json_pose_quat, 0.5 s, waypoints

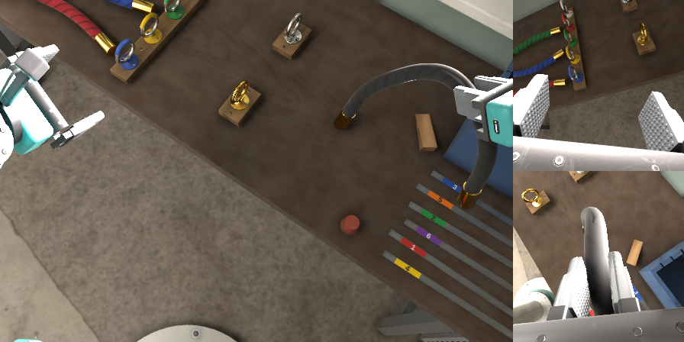R 667 -291 1065, 46 51 -73, 74 -67 -1, 23. L 495 232 1048, 81 -21 -55, -49 -75 -44, 94. Camera 276 -120 1623, 32 11 -94, 34 -94 1
{"right": {"position": [0.667, -0.291, 1.065], "rotation": [0.152, -0.850, -0.377, -0.335], "gripper": 0.023}, "left": {"position": [0.495, 0.232, 1.048], "rotation": [0.072, -0.810, 0.346, -0.468], "gripper": 0.094}}

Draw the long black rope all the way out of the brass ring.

{"right": {"position": [0.721, -0.217, 1.025], "rotation": [0.159, -0.843, -0.393, -0.332], "gripper": 0.013}}
